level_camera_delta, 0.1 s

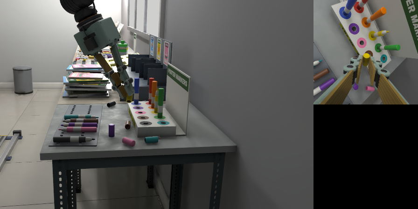R -97 257 1078, 48 88 -3, 78 -44 -44, 18. Base. Camera 388, 1 27 96, 100 -4 0

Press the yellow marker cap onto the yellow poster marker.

R511488514517510494482 B500500500
